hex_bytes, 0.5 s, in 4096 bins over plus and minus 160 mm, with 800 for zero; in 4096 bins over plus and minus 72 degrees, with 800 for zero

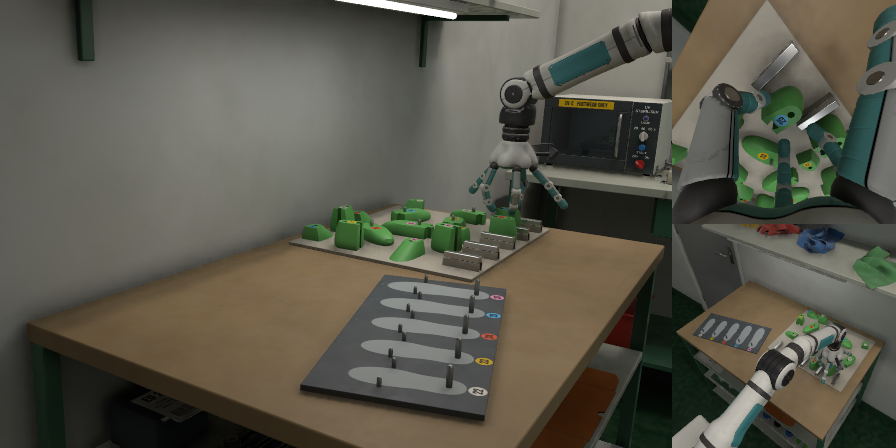R 405 313 1544, 0 100 1, -63 0 -77, 62, tips 0 -39 147, 113 -36 129, 23 32 147, -23 32 147, -113 -36 129. Base. Camera 385, 1 23 97, 100 -3 0

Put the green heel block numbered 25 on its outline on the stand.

8008068B7800800800B7F8008778008008008007C27AB80083E7AB800800800800800800800
